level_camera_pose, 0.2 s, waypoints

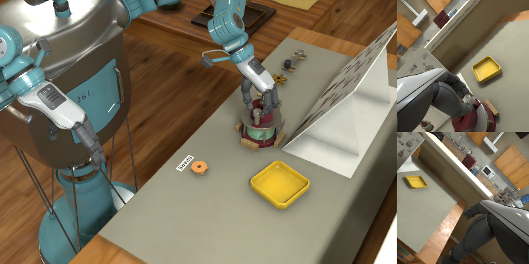R -247 629 641, 0 100 0, 83 0 -55, 96, tips 15 -12 123, 21 106 124, 4 106 125. L 125 804 946, 0 100 1, -82 0 57, 23, tips 15 -28 125, 24 -66 125, 6 -65 126. Base. Camera 944, -2 68 73, 100 3 0
R438657410500600500583500445096t500500500i500500500m500500500 L531701486500600501418500557023t500500500i500500500m500500500 B500500500

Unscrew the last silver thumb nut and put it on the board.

L531701486500600500483500599025t500501500m500498500
